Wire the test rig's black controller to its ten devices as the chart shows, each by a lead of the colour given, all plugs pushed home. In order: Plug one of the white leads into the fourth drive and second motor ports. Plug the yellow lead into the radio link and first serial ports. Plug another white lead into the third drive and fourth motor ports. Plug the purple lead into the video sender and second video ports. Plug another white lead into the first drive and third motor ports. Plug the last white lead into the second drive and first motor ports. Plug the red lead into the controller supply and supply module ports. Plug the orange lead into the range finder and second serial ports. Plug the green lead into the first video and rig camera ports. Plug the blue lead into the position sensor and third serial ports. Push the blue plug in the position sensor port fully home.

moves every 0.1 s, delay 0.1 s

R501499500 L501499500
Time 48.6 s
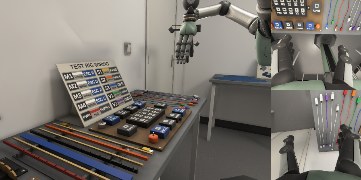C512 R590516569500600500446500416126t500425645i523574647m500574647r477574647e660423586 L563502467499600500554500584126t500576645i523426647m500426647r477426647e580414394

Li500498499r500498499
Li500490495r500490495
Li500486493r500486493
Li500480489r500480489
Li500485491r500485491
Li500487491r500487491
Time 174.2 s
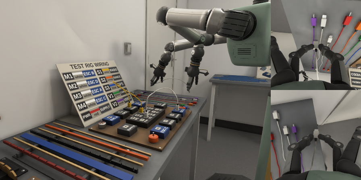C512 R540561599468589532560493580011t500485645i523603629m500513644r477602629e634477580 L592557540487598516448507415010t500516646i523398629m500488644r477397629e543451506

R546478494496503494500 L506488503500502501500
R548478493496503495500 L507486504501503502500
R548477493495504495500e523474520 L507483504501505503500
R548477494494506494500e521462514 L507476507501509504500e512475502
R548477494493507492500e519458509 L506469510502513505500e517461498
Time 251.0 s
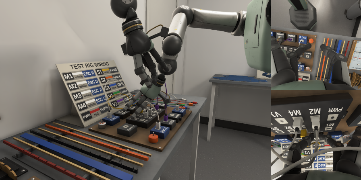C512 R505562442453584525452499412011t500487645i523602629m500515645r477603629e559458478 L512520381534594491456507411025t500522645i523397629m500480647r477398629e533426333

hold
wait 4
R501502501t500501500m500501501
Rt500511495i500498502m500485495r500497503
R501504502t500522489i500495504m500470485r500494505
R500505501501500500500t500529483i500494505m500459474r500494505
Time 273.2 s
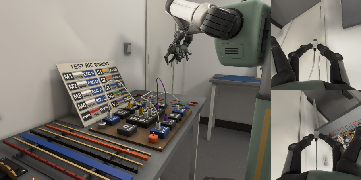C512 R599518654453585474537492407011t500487645i523603629m500515646r477602630e659451597 L570518616477585548411502455011t500513645i523397629m500484646r477399630e556436516

hold
hold
hold
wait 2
R500499495 L499499498
R499499494 L499499497
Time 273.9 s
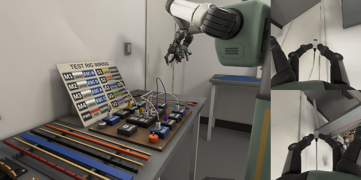C512 R599518654453585474537492407011t500487645i523603629m500515646r477602630e659451597 L570518616477585548411502455011t500513645i523397629m500484646r477399630e556436516

L499499497
hold
hold
hold
B496505507
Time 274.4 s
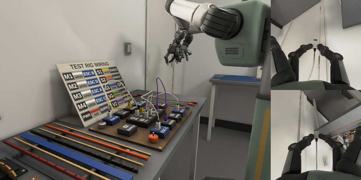C512 R599518653453585474537492407011t500487645i523603629m500515646r477602630e659451597 L569518615477585548411502455011t500513645i523397629m500484646r477399630e555436516

B489513520
B481522534
B474530547
B468537557
B463542565
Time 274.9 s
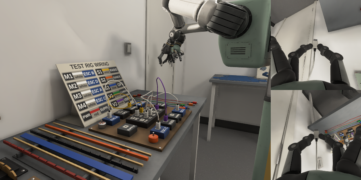C512 R574518633457584469548492413011t500487645i523603629m500515646r477602630e645451587 L550518592472585545417501445011t500513645i523397629m500484646r477399630e548436495

B460545571
R504500497 B459546573
B459545573
B460543570
R502498497 B465538562
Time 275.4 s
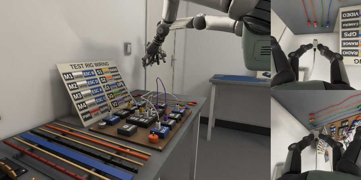C512 R529518576467585458569492428011t500487645i523603629m500515646r477602630e609451551 L516518529461585536435502424011t500513645i523397629m500484646r477399630e540436437

B470534554
B477527543
B484519530
B492510516
hold
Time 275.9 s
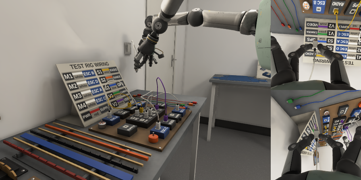C512 R509517535474585454580492441011t500487645i523603629m500515646r477602630e591451520 L504518487455585529448502415011t500513645i523397629m500484646r477399630e544436397

hold
hold
hold
hold
hold
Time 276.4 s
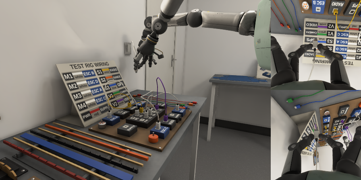C512 R509518536474585453580492441011t500487645i523603629m500515646r477602630e590451519 L504518488455585529448501415011t500513645i523397629m500484646r477399630e544436395

hold
hold
hold
hold
hold
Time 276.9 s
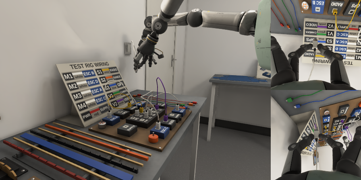C512 R509518536474585453580492441011t500487645i523603629m500515646r477602630e590451519 L504518488455585529448502415011t500513645i523397629m500484646r477399630e544436395

R503498496 L502504497
R504498496e504499505 L504511496
R505499496 L504521496
R505499496500499501500 L503528498
R503499496 L502536498
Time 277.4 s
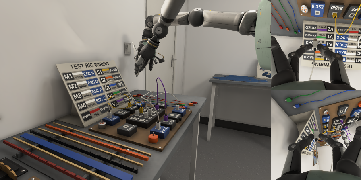C512 R510517535474585453580492441011t500487645i523603629m500515646r477602630e593450521 L505525487455585529448502415011t500513645i523397629m500484646r477399630e543439395

L501541498
L501543498e498525510
L501542498e497529508
L501537499e494536505
L502533499e496532504
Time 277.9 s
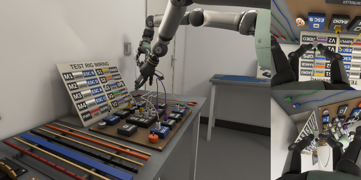C512 R510517534474584453581493441011t500487645i523603629m500515646r477602630e593450522 L505548487455585528448501415011t500513645i523397629m500484646r477399630e541451399

L501525498
L501517498
L501507498
hold
hold
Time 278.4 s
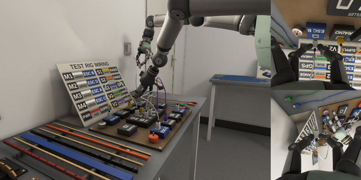C512 R510517534474584453581493441011t500487645i523603629m500515646r477602630e594450522 L505558487455585529448501415011t500513645i523397629m500484646r477399630e539462399

L501499499
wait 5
L500502499500499500500
L500505499
L501506499
L501505499499500501500
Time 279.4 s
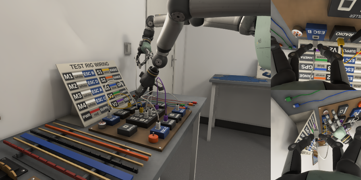C512 R510517534474584453581493441011t500487645i523603629m500515646r477602630e593450522 L505560487455585528449501414011t500513645i523397629m500484646r477399630e540463400

L501504499e501512503
L500503499e499513498
L499503498
L500503498
hold
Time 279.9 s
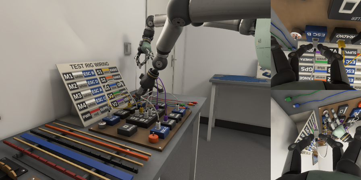C512 R510517534474584453581493441011t500487645i523603629m500515646r477602630e593450522 L505562487454585527449500414011t500513645i523397629m500484645r477399630e540467400

hold
hold
hold
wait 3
Lt500489495i500502502m500513495r500501501
L500502498t500479489i500505504m500528486r500504504
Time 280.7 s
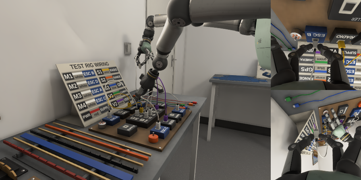C512 R510517534474584453581493441011t500487645i523603629m500515646r477602630e593450522 L505562487454585527449500414011t500513645i523397629m500484645r477399630e540467400

L500504498t500471482i500508506m500540475r500506505
L500506498i500506505r500507506
L500507499t500473484i500506505r500506505
L500509499i500507505r500505503
L500510498r500504503
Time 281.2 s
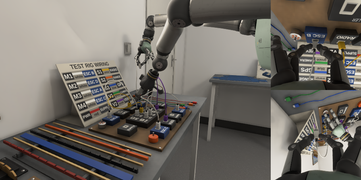C512 R510517534474584453581493441011t500487645i523603629m500515646r477602630e593450522 L505563487454584528449500414009t500510644i523406636m500484645r477408638e540468400

L500511498t500474485i500505503
L499509499i500506503
Lt500473484i500506503m500540476
Li500506503
Li500506503
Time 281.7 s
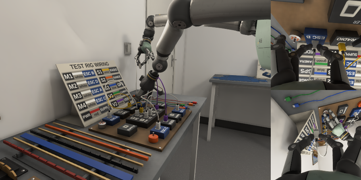C512 R510517534474584453581493441011t500487645i523603629m500515646r477602630e593450522 L505564487454584528449500414009t500510644i523415642m500484645r477411640e540469400

hold
Li500504502r500501500
hold
hold
L500505499t500486493m500522490r500499500
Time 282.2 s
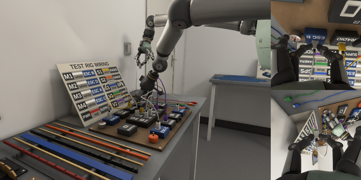C512 R510517534474584453581493441011t500487645i523603629m500515646r477602630e593450522 L505564487454584528449500414009t500510644i523421645m500484645r477412641e540469400

L500504499t500499500i500499500m500501500r500500501
L499502499t500501500m500500501r500500501
L500500499
L500498499t500500499m500501500
L501495499t500501499m500500499
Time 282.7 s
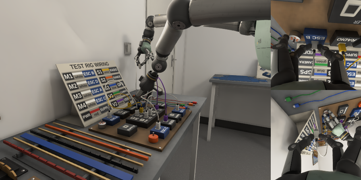C512 R510518534474584453581493441011t500487645i523603629m500515646r477602630e593450522 L504565487455585527449500414013t500513644i523420645m500482646r477412641e540469401

L501490498t500503500m500497499
L501484498t500503500
L501476499t500502500
L501467499t500504500i500491494r500494496
L500458498t500505501i500488493m500500501r500490493e501474497
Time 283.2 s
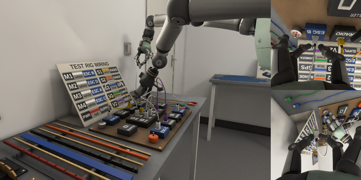C512 R510517534474584453581493441011t500487645i523603629m500515646r477602630e593450522 L504557487454585527449500414019t500516644i523420645m500479646r477412640e539463399

L502454498t500505501i500486492m500501501r500489492
R502497496501502500500 L506452496i500485490r500492493
R502495494501504500500 L511453492i500489492r500496496
R501490489500509500500e519497515 L518458487r500496496
R500483482501514500500 L524464482499499499500i500497497r500493494
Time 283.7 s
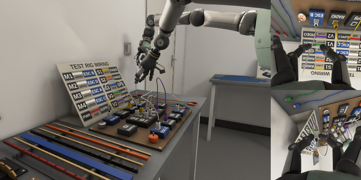C512 R510516533472585455578493438011t500487645i523603629m500515646r477602630e599449526 L507532485454585528449500414023t500521645i523400632m500480646r477403634e539447393

R499477472502520501500 L525473474498499496500i500497497e498479484
R497475464502525502500 L521481466497499493500r500496496
R496479456502527502500 L513490458495499489500
R495485449501527501500 L506497452493499485500e491488468
R495493444501526501500e497498498 L500502448492499483500i500496496e495482467
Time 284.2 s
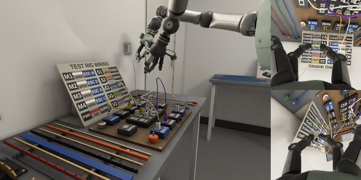C512 R507506516455585474546497411011t500487645i523603629m500515646r477602630e614451536 L518521468465591522450502414023t500521645i523400632m500480646r477398630e535437379

R496498443501524501500 L498503446492499482500e496485467
R498501444501521500500 L499502446492499483500i500497497e493495466
R498504444501519500500 L499502446493499484500e491503467
R497506444501518500500 L498502446493499485500e495498468
R497508443501518500500e460486464 L498502445493499485500i500497498e499493470
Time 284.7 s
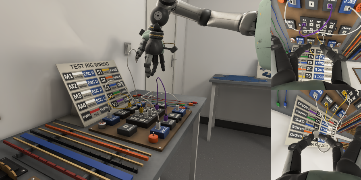C512 R505506490448585494509499400011t500487645i523603629m500515646r477602630e605448530 L518522442490599510452504413023t500521645i523400632m500480646r477398629e532433363

R498510444501517500500e461475454 L498501446494499487500e500496471
R498511444501517500500e462472446 L499500446495499488500i500497497e500499470
R498511445501517499500e464473438 L499499446495498489500e504493473
R498512445501516499500e468474431 L499499446495499490500i500499499e505492475
R499514448501515500500e474479427 L499498447496499491500e504497474
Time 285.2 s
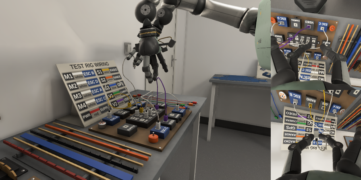C512 R502511460450585513477501403011t500487645i523603629m500515646r477602630e584436505 L516523413514599500455506411023t500521645i523398629m500480646r477398629e532430345

R499516450500515500500e479488427 L500497447496499491500e504500474
R499521458500512500500e482500437 L500497448496499493500e505499475
R499528468501509500500e483514451 L500497448497499494500e507497476
R500537481500506500500e484524470 L500495451497500495500e511491480
R502545491499503500500e486529483 L501495454497500495500e511491483
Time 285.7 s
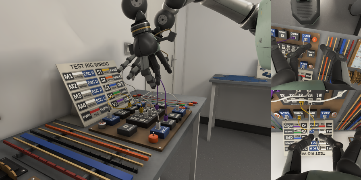C512 R500522435455585526454503411011t500487645i523603629m500515646r477602630e573431470 L516522384528596494457507410023t500521645i523397629m500480646r477398629e536428329

R502547498e486535494 L501495462498500496500e508495486
R502549500 L501496470498500497500e505498489
R502546500500500500500 L501498482e502499496
R501540500
R502531500
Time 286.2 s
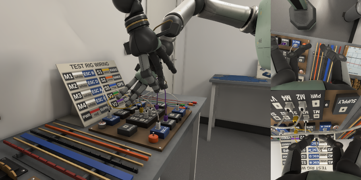C512 R500550433456586528451503413011t500487645i523603629m500515646r477602630e566451464 L515520364534594492458508410023t500521645i523397629m500480646r477398629e541425320

R502521501e496521501
R502510501e498514504
hold
hold
hold
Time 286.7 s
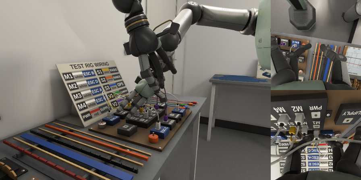C512 R500559433456585527451503413011t500487645i523603629m500515646r477602630e565457465 L515520365534594491458507410023t500521645i523397629m500480646r477398629e540425321

hold
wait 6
R501499502 L502499502
R501499503
L502499502
hold
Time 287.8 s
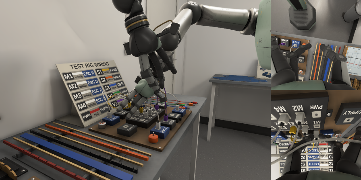C512 R500558433456585527452503413011t500487645i523603629m500515646r477602630e565456465 L515520365534594491458507410023t500521645i523397629m500480646r477398629e540425321

R501499501
hold
R501501500
R501505498501500501500
R501508498502500501500
R501507499
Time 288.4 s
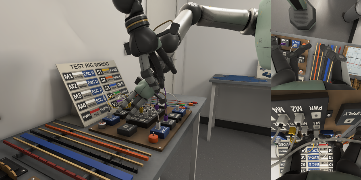C512 R500560433455585528451504413011t500487645i523603629m500515646r477602630e564457465 L515520365534594491458507410023t500521645i523397629m500480646r477398629e540425321

R501505500e499512502
R501504501e499513505
R501504501e500510504
hold
hold
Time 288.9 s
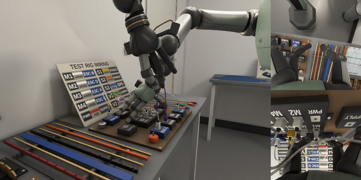C512 R500562433455584529451504413011t500487645i523603629m500515646r477602630e564462465 L516520365534594491458507410023t500521645i523397629m500480646r477398629e540425321

hold
hold
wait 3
Rt500511496i500498502m500486495r500498501
R502503501t500521489i500496504m500471485r500494505
R502504501t500529483i500494505m500459474r500494505
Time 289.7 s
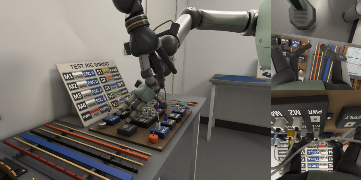C512 R500562433455584529451504413011t500487645i523602629m500515646r477601630e564462465 L516520365534594491458507410023t500521645i523397629m500480646r477398629e540425321

R501506501i500494505r500494505
R501508502i500494505r500494505
R501509502i500494505r500493505
R501510502i500493505m500459474r500493504
R500511502
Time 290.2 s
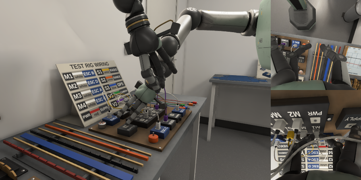C512 R500564433455584529451504413009t500489644i523593637m500515646r477591639e564464464 L516520365534594491458507410023t500521645i523397629m500480646r477398629e540425321

R500508502r500494503
Ri500496503r500493504
Ri500495503r500493504
Ri500496502r500494503
Ri500498501
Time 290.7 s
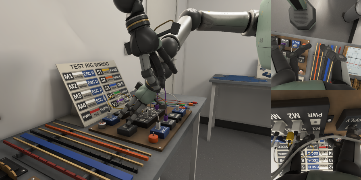C512 R500565433454584529451504413009t500489644i523589640m500515645r477582643e564464465 L516520365534594491458507410023t500521645i523397629m500480646r477398629e540425321

Ri500496502r500497501
Ri500494503
hold
Rt500526485m500460475
R500506502t500519490i500501500m500468483r500507497
R500504502t500504497i500505497m500487495r500514492
R500503502t500493501i500515489m500502501r500518489
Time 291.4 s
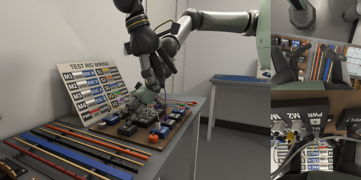C512 R500564433455584528451503413010t500488644i523588640m500515646r477581644e564464465 L516520365534594491458507410023t500521645i523397629m500480646r477398629e540425321

R500501502t500492501m500504501
R501499502t500492501i500511491m500504501r500511492
R503495500t500493501i500504496m500503501r500508494
R506491499m500501500
R509487497t500495501r500503497
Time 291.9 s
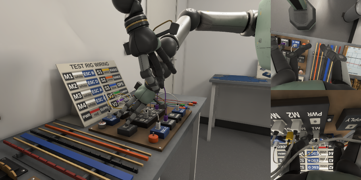C512 R500564433455585529451504413022t500480644i523602629m500519647r477600631e564464465 L515520365534594491458507410023t500521645i523397629m500480646r477398629e540425321

R511479496t500498501
R511471496t500501500r500501499
R509461496t500503500e504473501
R507454497e507461496 L503499502500499500500
R504450499e510458496 L506499507500498499500
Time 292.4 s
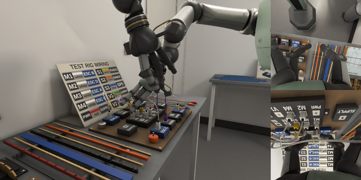C512 R504549430455585529452504413023t500479645i523602629m500519646r477603629e565455466 L515520365534594491458507410023t500521645i523397629m500480646r477398629e540425321

R503448501e514456497 L511499514499497498500
R503451507500498499500e515461505 L517498524498495497500
R503458515499496498500e513474521 L522498533498493497500
R506470527498493497500e512485538 L527498539499492496500
R508481537498490496500 L529498543499491494500
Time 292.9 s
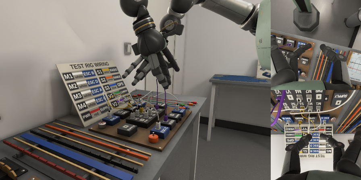C512 R506523436455586525457504410021t500480645i523602629m500519646r477603629e574432475 L525520379540591493468507405023t500521645i523397629m500480646r477398629e538427326

R508490545498485495500 L530498544498490494500
R507496549497479493500 L530498544499490494500
R506499547497474490500 L530498543500490494500e490512517
R503499542498470488500 L530498543500490494500e491511517
R499499534499467487500 L529498541500491494500
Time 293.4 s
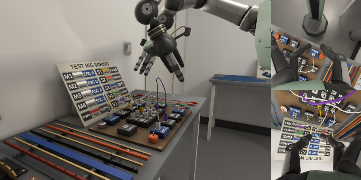C512 R509520458462592506492503400021t500480645i523602629m500519646r477603629e585431501 L539519401550587498485507401023t500521645i523397629m500480646r477398629e533431333

R496499527500465486500e505501507 L527498538500491494500
R493499520502464486500e493497487 L523499532500492495500
R491498514504464487500e482496471 L518499525501494496500
R490499508506464488500e476496458 L510499513501496498500
R490499505508465489500e472501449 L504499503
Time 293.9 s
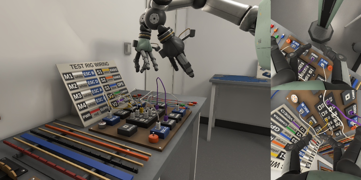C512 R506520470488599491555499417021t500480645i523602629m500519646r477603629e586430502 L552518419557582505499507400023t500521645i523397629m500480646r477398629e529438341

R490499502510464490500e471507442
R490500499511464491500e473511437
R489500498512466492500e477516436
R490499497512468493500e482519441
R492499497510472495500e485524453
